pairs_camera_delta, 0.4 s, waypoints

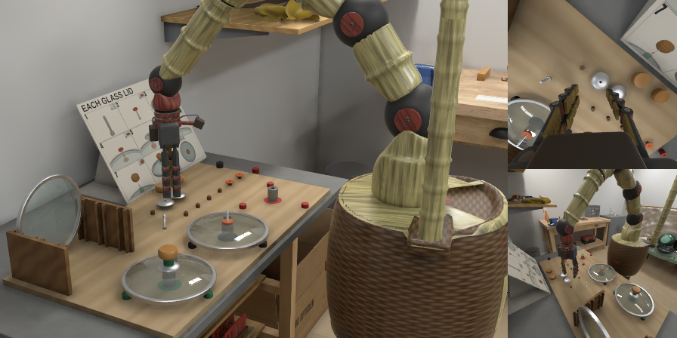R -217 42 1769, 0 93 36, -19 -35 92, 58. Base. Camera 772, 1 -93 -37

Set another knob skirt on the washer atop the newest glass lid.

position x=-18 y=+14 z=+25 rotation rx=+0.4 ry=-5.9 rz=-2.2 | base forward=+0 left=+0 turn_left=+0.1
